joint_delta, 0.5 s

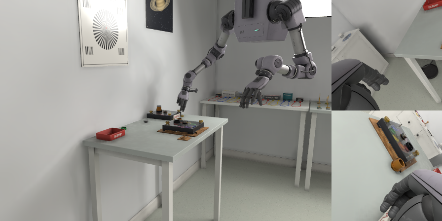R joints -34 50 90 95 -32 -94, 247 -488 59, 19 -14 -97, 57 82 -1, 32, tips 15 23 124, 23 70 125, 5 71 125, -11 40 66, -27 37 60. L joints -30 4 133 2 -66 3, 310 280 215, 0 0 -100, -100 0 0, 96, tips 15 12 123, 26 -105 124, 5 -107 125, -16 -106 122, -40 -102 103. Torso joints 677. Base. Camera 1270 1256 434, -44 -88 -19, -89 45 0

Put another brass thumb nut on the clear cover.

R525501463546445417501t500500500i500499500m500500500r500500500l500500500 Lt500500500m500500500r500500500 B500500500
